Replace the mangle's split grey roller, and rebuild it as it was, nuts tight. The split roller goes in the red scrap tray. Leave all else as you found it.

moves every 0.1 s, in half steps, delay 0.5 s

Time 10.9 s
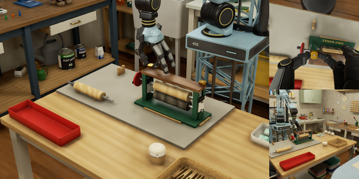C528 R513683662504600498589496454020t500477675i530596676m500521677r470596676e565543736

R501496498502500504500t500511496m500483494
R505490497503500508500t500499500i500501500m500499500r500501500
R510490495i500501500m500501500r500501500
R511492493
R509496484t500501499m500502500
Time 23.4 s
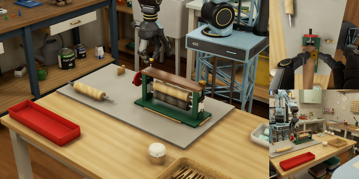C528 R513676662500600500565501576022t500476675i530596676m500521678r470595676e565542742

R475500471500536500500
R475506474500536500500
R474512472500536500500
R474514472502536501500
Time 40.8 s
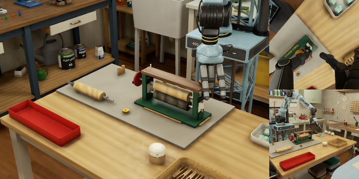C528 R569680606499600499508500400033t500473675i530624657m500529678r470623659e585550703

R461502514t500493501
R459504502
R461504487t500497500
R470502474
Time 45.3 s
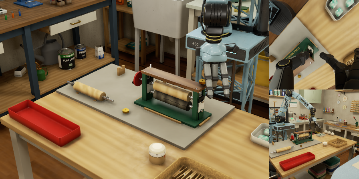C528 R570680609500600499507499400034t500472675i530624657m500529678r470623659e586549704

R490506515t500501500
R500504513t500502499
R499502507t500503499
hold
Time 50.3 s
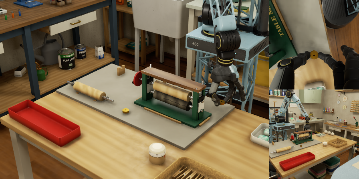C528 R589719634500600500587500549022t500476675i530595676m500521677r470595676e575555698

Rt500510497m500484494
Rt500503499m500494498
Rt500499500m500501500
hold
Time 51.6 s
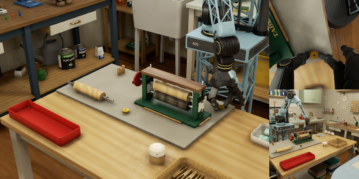C528 R589722634500600500587500549026t500475675i530595676m500524678r470595676e575556696

R500500500t500506499i500506495m500490498r500502499
Rt500513497i500501499m500481495r500496504
Rt500515496i500495504m500478493r500492506
R500496500t500513497i500491507m500483495r500492506
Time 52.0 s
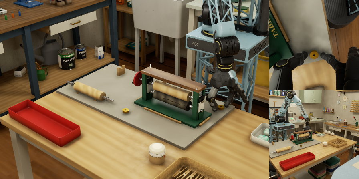C528 R589722634500600500587500549043t500466675i530616664m500532678r470615664e575556696

R500478500t500494502i500506494m500513504r500506495
R500452500t500492503i500508493m500515505
R500424500t500491503i500510492m500516505
R500406500t500496501m500506501r500502498
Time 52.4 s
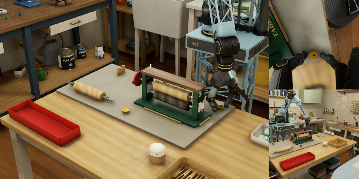C528 R589722634500600500587500549033t500469675i530621661m500525676r470622659e575556696

R500396500m500499499
R500394500t500501500m500496499
R500396500
R500402500t500501500
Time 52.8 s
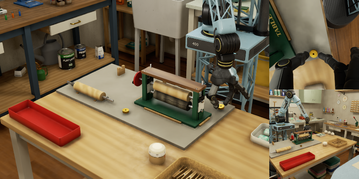C528 R589717634500600500587500549034t500470675i530620661m500527677r470623659e575554699

R498420499
R500444500
R498472499
R498490499500500500500
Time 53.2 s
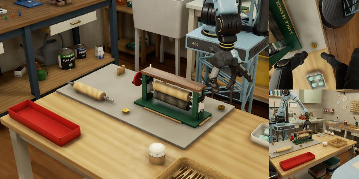C528 R589696634500600499587500549042t500466676i530624658m500532678r470624657e579545715

hold
hold
hold
hold
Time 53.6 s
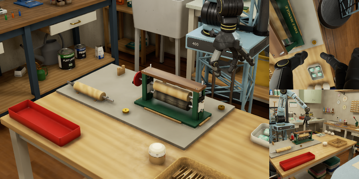C528 R589679634500600500587500549040t500467676i530623658m500531678r470625657e584540727

hold
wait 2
Rt500497501i500500499m500503501r500499502
Rt500488504i500492506m500516504r500491508
Rt500460505i500486510m500539504r500478515
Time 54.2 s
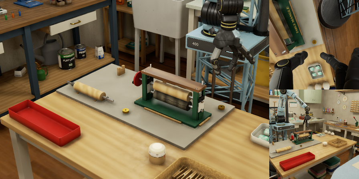C528 R589678634500600500587500549040t500467676i530623658m500530678r470625657e584540727

Rt500448501i500479513m500546501r500477516
Rt500455497i500478511m500543496r500475513
Rt500472494m500526495r500484508
Rt500486495m500514496
Rt500491496
hold
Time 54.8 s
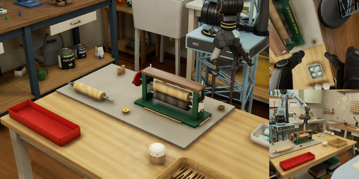C528 R589678634500600500587500549103t500437682i530605672m500564683r470607670e584540727

R494494500500508500500t500501499i500497500m500497500r500496500
R486484501500520500500t500506500i500493500m500493500r500493500
R473482501500538500500t500510500i500491500m500490500r500490500
R460490500500558500500t500511500i500490500m500490500r500490500
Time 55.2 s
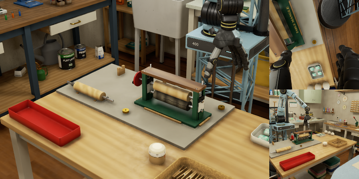C528 R589678634500600500587500549152t500411677i530590678m500589679r470592678e584540727

R450500500500570500500t500510500i500490500m500490500r500489500
R449502501500576500500t500508500i500489500m500490500r500490500
R448500503500576500500t500507499i500490499m500489499r500490499
R448500503500576500500t500506499i500490499m500489499r500490499
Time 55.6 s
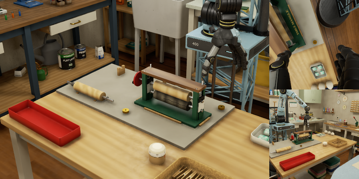C528 R586675635500600500594500535146t500414676i530583679m500583679r470584679e585540729

R446502501502578501500t500506500i500490500m500489500r500489500
R448502503502578501500t500507500i500489500m500490500r500489500
R449502501499576502500t500508500i500488500m500489500r500489500
R449502501499576502500t500510500i500488500m500488500r500489500
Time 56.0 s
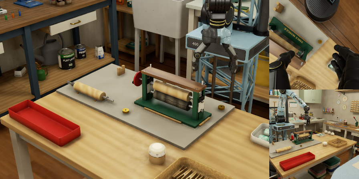C528 R575675635500600500598500481122t500424676i530570678m500570678r470571678e585540729

R448502503500576500500t500510500i500488500m500488500r500489500
R446502501500576500500t500510500i500495500m500495500r500495500
R448502503502576501500t500510500i500495500m500495500r500495500
R449500501502576501500t500510500r500497500
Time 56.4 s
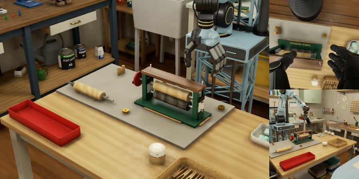C528 R564676635500600500572500430103t500431676i530557678m500557678r470557678e584540728

R449500501499576502500t500510500m500498500r500497500
R448502503499578502500i500494500m500494500r500494500
R449502501500576500500t500500499i500499500m500499500r500499500
R450502500500574500500t500501500
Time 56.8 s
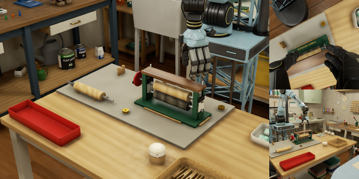C528 R554676635500600499529499404084t500441676i530548678m500548678r470549678e582541726

R459508502500562500500t500502500i500502500m500502500
R472518502499544502500
R482520500500524503500
R494510500502510501500
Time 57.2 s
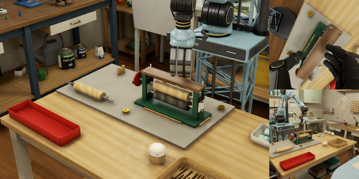C528 R543676636500600499472500404070t500450676i530544678m500544678r470544678e581542724

R499500502
hold
hold
R500516500497500500500
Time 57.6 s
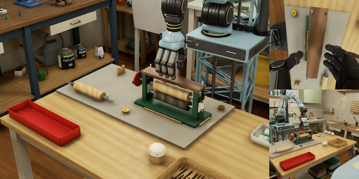C528 R535679636500600499436500423070t500451676i530545678m500545678r470545678e579543721

R502530501
R502534501499498502500
R500530500
R502518501
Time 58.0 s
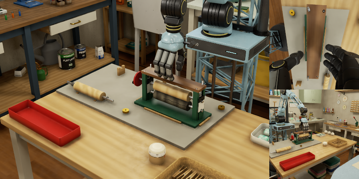C528 R535680636500600500434500425070t500452676i530545678m500545678r470545678e579544719

hold
R500498500
hold
hold
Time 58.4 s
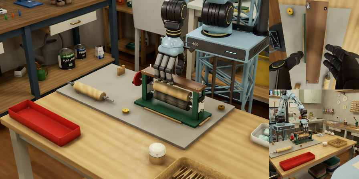C528 R535685636499600499435498424070t500452676i530545678m500545678r470545678e578545718

hold
Rt500504500i500497500m500497500r500497500
Rt500507500i500493500m500493500r500493500
R502500501t500510500i500490500m500490500r500490500
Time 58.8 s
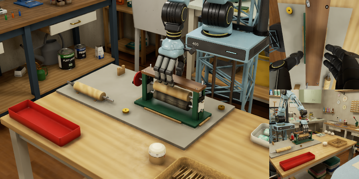C528 R535687636499600499435498424070t500452676i530545678m500545678r470545678e577545717

Rt500503500i500498500m500498500r500498500
Rt500511498i500495499m500495499r500495499
Rt500519495i500491498m500491498r500491498
Rt500525492i500487497m500487497r500487497
Rt500522494
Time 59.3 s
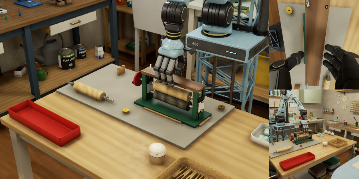C528 R535687636499600499435498424062t500456676i530541678m500541678r470542678e577545717

R500492500t500524493i500485497m500485497r500485497
R500480500500502500500
R500468500
R500462500
R499454502
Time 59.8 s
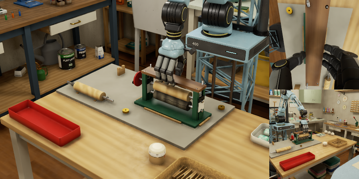C528 R535687636499600499435498424052t500462675i530538678m500538678r470538678e577545717

R499440502
R495424509
R486412520
R471422541500500497500
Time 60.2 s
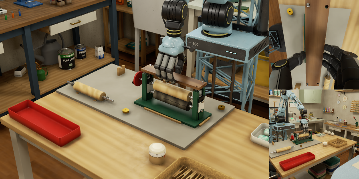C528 R535683636499600499434498425052t500462675i530538678m500538678r470537678e578544719

R453452565
R440482580
R437502586
R436510587498500499500
